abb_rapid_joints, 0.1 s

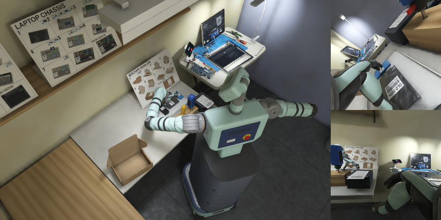R joints -16 76 -23 128 11 2 87, 320 -229 100, 10 74 -67, 97 8 23, 54, tips 13 6 105, 18 73 105, 4 73 105. L joints 39 48 -37 85 98 -64 -22, 521 206 36, 2 -3 -100, -47 88 -4, 81, tips 13 25 95, 18 -103 95, 3 -104 96. Torso joints 250. Base. Camera -645 592 1597, 57 -16 -81, -27 -96 1
T_ROB_R: MoveAbsJ [-15.9,75.8,-23.0,128.3,11.2,1.9,86.7], vmax, fine, tool0;
T_ROB_R: g_MoveTo 54.2;
T_ROB_R: Set_thumb [12.8,6.0,104.6];
T_ROB_R: Set_index [17.7,72.9,105.0];
T_ROB_R: Set_middle [3.6,72.5,105.5];
T_ROB_L: MoveAbsJ [38.5,47.6,-37.2,84.7,97.5,-63.6,-22.4], vmax, fine, tool0;
T_ROB_L: g_MoveTo 80.6;
T_ROB_L: Set_thumb [12.8,25.2,94.9];
T_ROB_L: Set_index [17.9,-103.1,95.3];
T_ROB_L: Set_middle [3.5,-103.9,96.1];
Set_torso [250.3];
Set_base [0.0,0.0,0.0];

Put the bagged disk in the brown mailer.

T_ROB_R: g_MoveTo 54.6;
T_ROB_R: Set_thumb [12.9,5.8,104.6];
T_ROB_R: Set_index [17.6,72.7,105.0];
T_ROB_R: Set_middle [3.0,72.3,105.5];
T_ROB_L: MoveAbsJ [39.0,46.2,-38.1,82.4,96.8,-63.7,-23.6], vmax, fine, tool0;
T_ROB_L: Set_thumb [12.7,25.4,94.7];
T_ROB_L: Set_index [17.9,-102.9,95.4];
T_ROB_L: Set_middle [3.5,-104.0,96.1];
Set_base [0.1,-0.2,0.0];
